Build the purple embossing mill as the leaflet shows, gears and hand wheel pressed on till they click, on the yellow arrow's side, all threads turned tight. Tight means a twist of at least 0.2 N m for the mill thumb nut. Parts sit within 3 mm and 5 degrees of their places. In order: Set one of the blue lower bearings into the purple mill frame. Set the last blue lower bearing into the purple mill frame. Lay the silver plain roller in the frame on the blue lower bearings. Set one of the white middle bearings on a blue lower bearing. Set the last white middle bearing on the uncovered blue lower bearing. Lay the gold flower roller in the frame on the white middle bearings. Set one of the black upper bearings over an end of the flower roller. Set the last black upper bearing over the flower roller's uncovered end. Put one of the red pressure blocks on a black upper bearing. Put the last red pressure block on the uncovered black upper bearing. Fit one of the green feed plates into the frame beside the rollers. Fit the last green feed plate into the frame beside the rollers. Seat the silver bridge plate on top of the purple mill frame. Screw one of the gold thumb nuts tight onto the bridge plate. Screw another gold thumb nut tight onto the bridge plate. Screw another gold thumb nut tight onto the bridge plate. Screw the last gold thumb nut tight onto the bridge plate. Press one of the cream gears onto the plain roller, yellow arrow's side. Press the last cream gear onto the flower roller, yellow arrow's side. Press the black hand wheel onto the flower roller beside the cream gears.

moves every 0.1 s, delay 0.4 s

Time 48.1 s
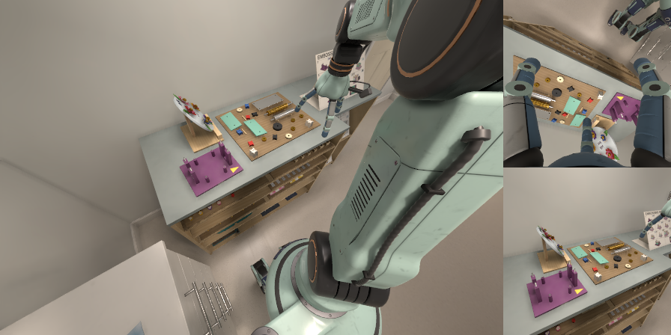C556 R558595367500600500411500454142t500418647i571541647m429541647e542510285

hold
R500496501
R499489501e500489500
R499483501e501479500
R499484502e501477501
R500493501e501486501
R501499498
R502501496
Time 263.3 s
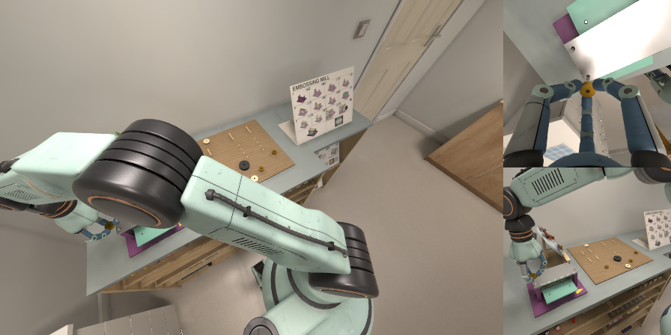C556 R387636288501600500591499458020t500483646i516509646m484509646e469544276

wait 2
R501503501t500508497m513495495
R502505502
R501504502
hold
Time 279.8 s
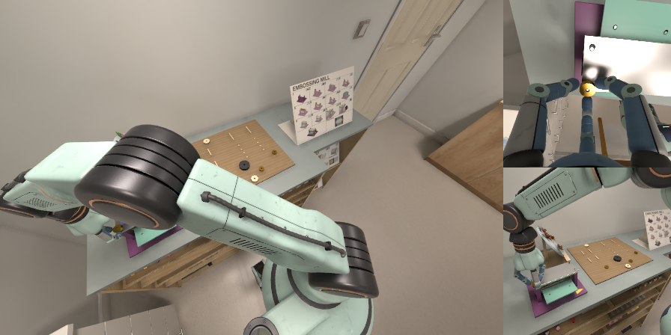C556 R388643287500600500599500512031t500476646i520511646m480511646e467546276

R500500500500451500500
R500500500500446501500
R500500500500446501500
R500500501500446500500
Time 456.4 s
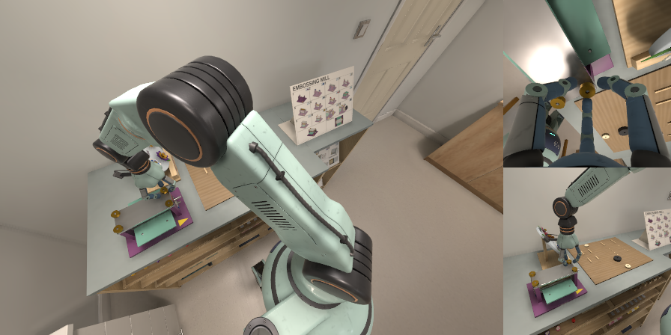C556 R416643322500600501545499589036t500474646i522513646m478513647e483534292

R500500500500446500500
R500499500500446500500
R500500500500446500500
R500500500500445500500
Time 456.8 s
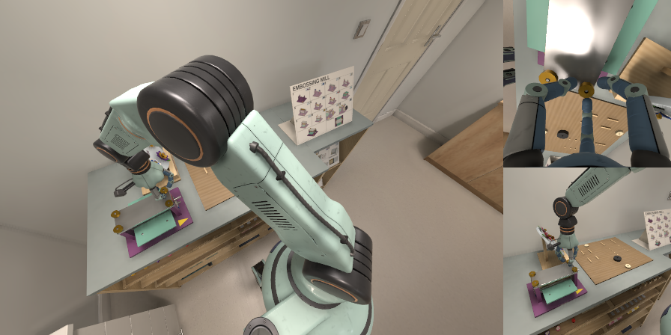C556 R416643323500600501455500589036t500474646i522513646m478513647e483534292

R500500500500446500500
R500500500500446500500
R500500500500445500500
R500500500500445500500
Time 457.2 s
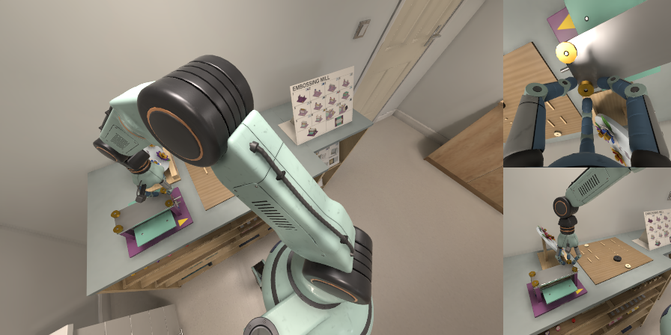C556 R416643323500600500407500537036t500474646i522513646m478513647e483534292

R500500500500447500500
R500500500501447500500
R500500500501446500500
R500500499500446500500
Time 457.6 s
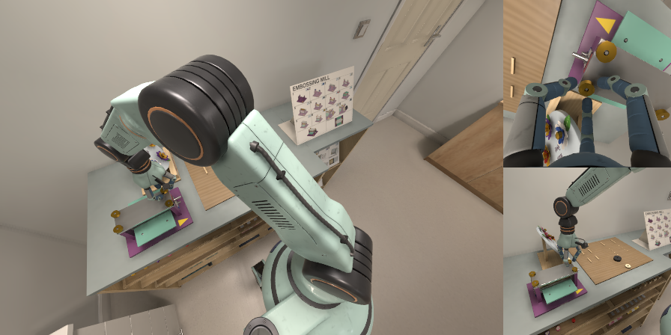C556 R416643323499600500415499447036t500474646i522513646m478513647e484534293

R500500500500445499500
R500500500500445500500
R500500500500445500500
R500500500500450500500
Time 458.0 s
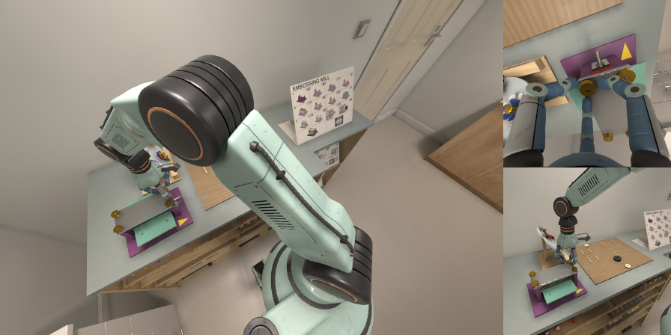C556 R416643323500600500481500402036t500474646i522513646m478513647e484534293

R500500500500469500500
R500500500
hold
hold
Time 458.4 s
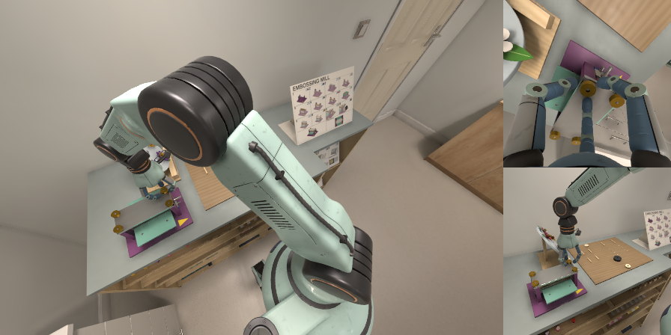C556 R416643323501600499560499420036t500474646i522513646m478513647e483534293

hold
hold
hold
Rt500504500i497498500m504497500
hold
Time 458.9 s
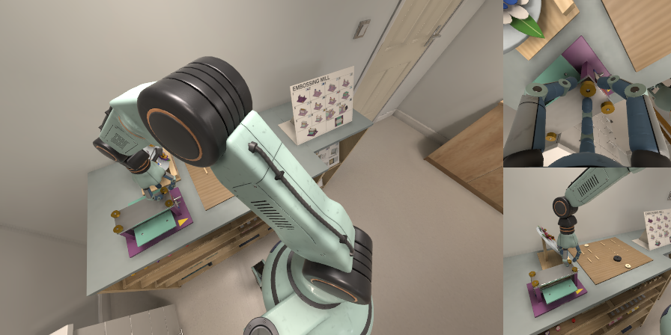C556 R416643323501600499580499439036t500474646i522513646m478513647e483535293

Ri497498500m504497500
Rt500504500i497498500m504498500
R501499500501500500500i497498500m504498500
R501499500501503500500t500504500i497498500m505498500
R500500500500522500500t500504501i496498501m501500500
R500500500500543500500t500499500i499499500
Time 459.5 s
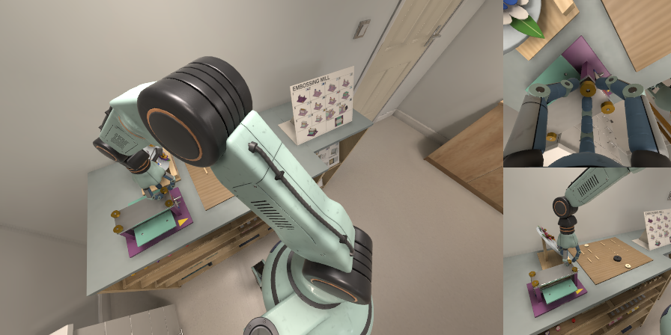C556 R416643323501600499579499439028t500478646i520512646m481511647e483534293

R500500501500552500500t500504498i494497497m507495496
R500500500500555500500t500510494i487493492m514491492
R500500500500555500500t500514493i482492490m518489489
R500500500500555500500m517489490
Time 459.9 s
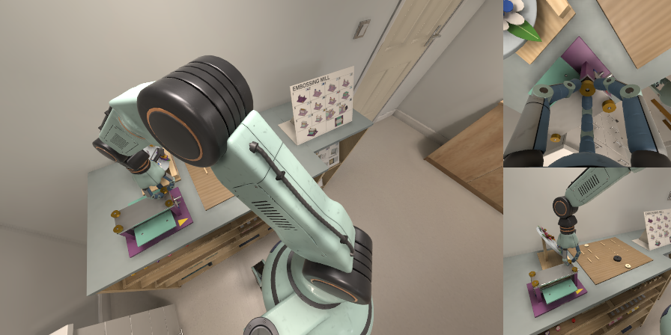C556 R416643323501600500570500428023t500481647i517510647m484510647e483534292

R500499500500554500500
R500499499500553500500i483494491
R500499499500554500500
R499499500500555500500
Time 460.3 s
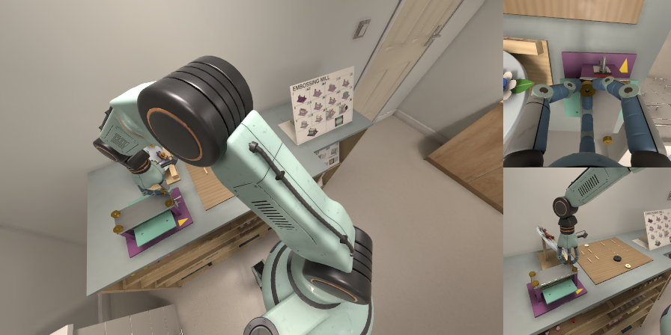C556 R416643323501600500496500400019t500482646i517507646m486509646e483534292

R499499500500554500500
R499499500500554500500
R499499500500554501500i482495491m516489491
R499499500500554501500
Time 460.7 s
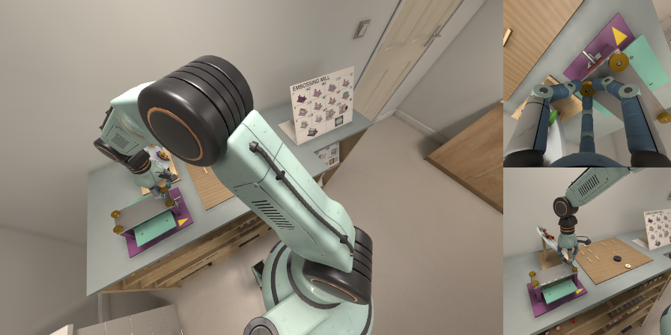C556 R416643323501600500424500435019t500482646i516507646m485509646e483534292

R499499500500554500500
R499499500500554500500
R499499500500554500500
R499499500500554500500i484496492m517489490
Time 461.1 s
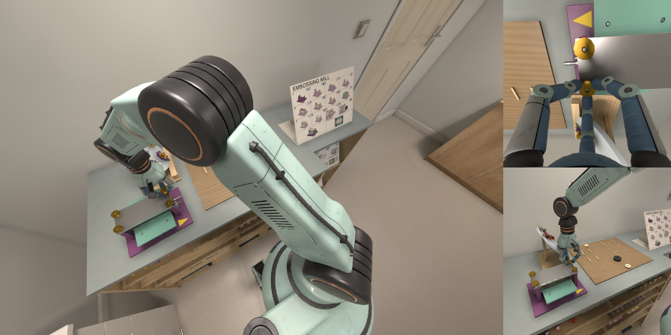C556 R416643323500600500401500513019t500482646i516507646m485509646e484534292

R499499500500554501500
R500499500500554501500
R500499500500554500500
R500499500500555500500
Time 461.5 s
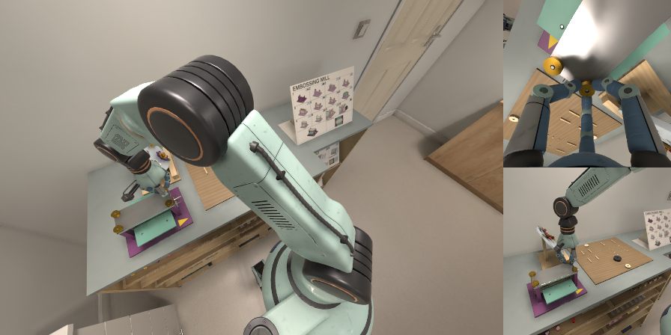C556 R416643323500600500442500582019t500482646i515508645m485508646e483534292

R500499500500554500500
R500499500500555500500
R500499500500554500500
R500499500501554500500
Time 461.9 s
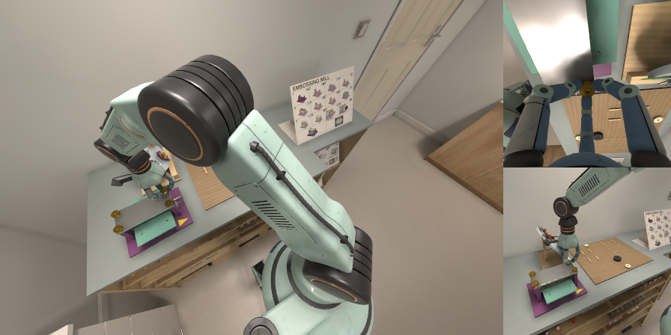C556 R416643322500600500521500598019t500482646i515508645m484508646e483534292

R500499500501555500500
R500499500500551501500
R500499500500531501500
R500499500500511500500
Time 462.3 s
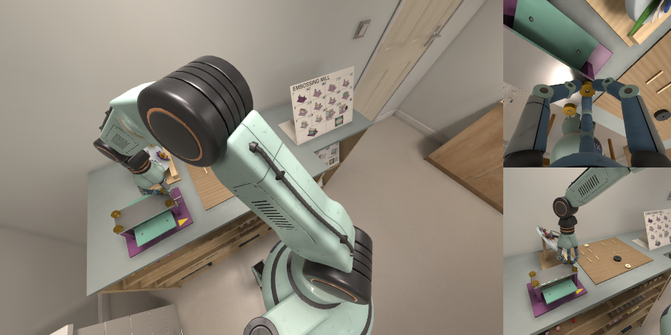C556 R416643322501600500586500551019t500483646i515509646m485508646e483534292

Rt500510495i486496493m515490492
Rt500508496i489497495m512492493
hold
Ri488497495
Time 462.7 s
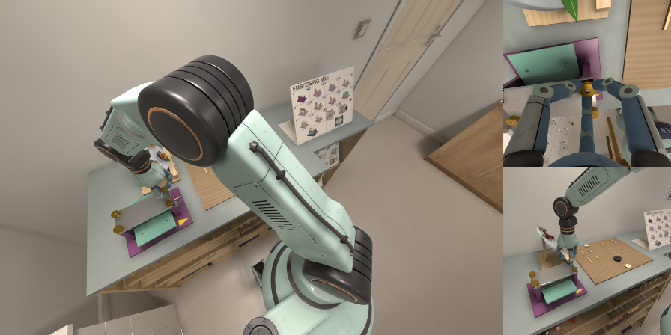C556 R416643323500600500599500485019t500483646i515509646m485509646e484534292

R500498500
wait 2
Rt500506497i491497496m510494495
Rt500502499i497499499m503498499
Rt500499500i501501500m499500500
Rt500497500i503502500m497501500
Rt500495500i504503500m496502500
Rt500494500i505503500m494504499
Rt500495501m496503500
